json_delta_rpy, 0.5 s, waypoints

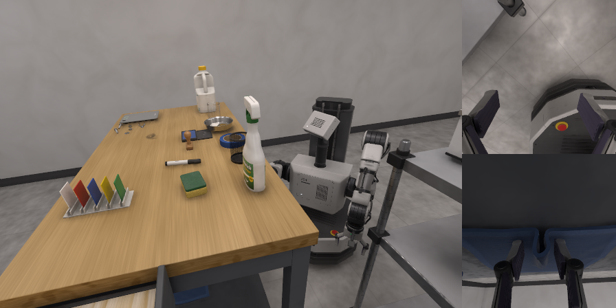R 769 -361 246, 36 -44 -82, 79 62 1, 40. L 432 249 440, 0 0 -100, 0 -100 0, 96. Camera 1322 264 1339, -73 -52 -45, -55 83 -7

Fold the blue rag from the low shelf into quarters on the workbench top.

{"right": {"position": {"x": 0.0, "y": 0.5, "z": -1.6}, "rotation": {"roll": 0.0, "pitch": 0.1, "yaw": 0.0}, "grip": 0.79}, "left": {"position": {"x": 0.0, "y": 0.2, "z": -0.2}, "rotation": {"roll": 0.0, "pitch": -0.1, "yaw": 0.0}}}
